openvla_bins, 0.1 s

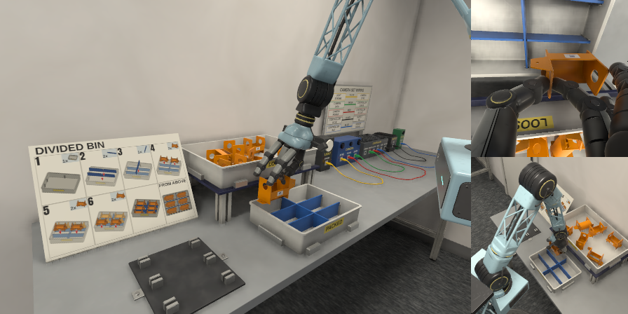R 164 58 866, -27 91 32, -76 0 -65, 0, tips 0 -10 176, 30 96 175, 0 10 178, -30 98 175. Camera 454, 4 -96 -28

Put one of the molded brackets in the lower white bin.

128 128 129 128 129 127 0 128 128 128 128 128 128 128 128 128 128 128 128
